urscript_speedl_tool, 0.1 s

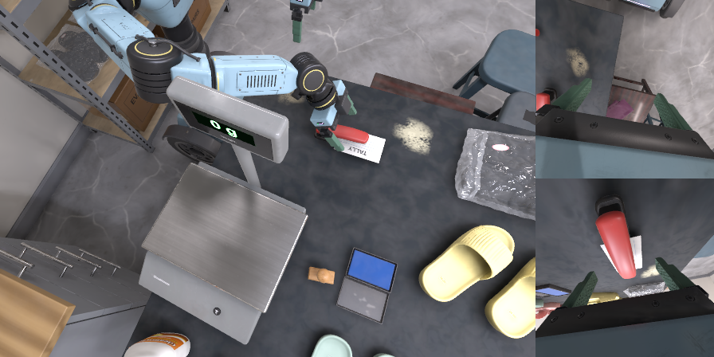R 160 675 355, 53 83 -21, 36 0 93, 102. L 60 597 643, 0 100 0, 36 0 93, 110. Camera 1526, -6 95 31, 100 7 0

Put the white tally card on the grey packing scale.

speedl(in_tool([0.066, -0.003, 0.094, 0.00, 0.00, 0.00]), a=5) # right
rq_move(18) # right
speedl(in_tool([0.000, 0.000, 0.000, 0.00, 0.00, 0.00]), a=5) # left
rq_move(0) # left
